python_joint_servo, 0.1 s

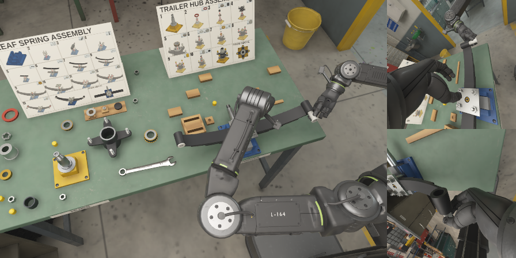R joints 68 34 -80 92 126 -73 99, 408 22 139, -60 80 5, -3 3 -100, 14, tips 13 25 105, 20 51 106, 6 51 106, -8 35 51, -18 34 45. L joints 81 82 -68 125 104 -65 -13, 418 252 233, 0 0 -100, -58 82 0, 36, tips 12 -15 104, 20 -64 105, 6 -63 105, -8 -34 56, -18 -33 50. Torso joints 709. Base. Camera 40 623 988, 45 -17 -88, -30 -95 3
right.servo_j([1.183, 0.593, -1.400, 1.605, 2.201, -1.268, 1.735])
right.gripper.move(0.014)
right.move_thumb(0.013, 0.025, 0.105)
right.move_index(0.020, 0.051, 0.106)
right.move_middle(0.006, 0.051, 0.106)
right.move_ring(-0.008, 0.035, 0.051)
right.move_little(-0.018, 0.034, 0.045)
left.servo_j([1.414, 1.431, -1.185, 2.173, 1.817, -1.137, -0.224])
left.gripper.move(0.036)
left.move_thumb(0.012, -0.015, 0.104)
left.move_index(0.020, -0.064, 0.105)
left.move_middle(0.006, -0.063, 0.105)
left.move_ring(-0.008, -0.034, 0.056)
left.move_little(-0.018, -0.033, 0.050)
torso.move(0.709)
base.move(0.000, 0.000, 0.000)

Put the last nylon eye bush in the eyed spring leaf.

right.servo_j([1.215, 0.589, -1.440, 1.586, 2.233, -1.256, 1.711])
right.gripper.move(0.000)
right.move_thumb(0.014, 0.031, 0.103)
right.move_index(0.020, 0.048, 0.105)
right.move_middle(0.006, 0.048, 0.105)
right.move_ring(-0.008, 0.034, 0.051)
left.servo_j([1.413, 1.431, -1.185, 2.174, 1.817, -1.136, -0.224])
left.move_middle(0.006, -0.064, 0.105)
left.move_little(-0.018, -0.033, 0.049)
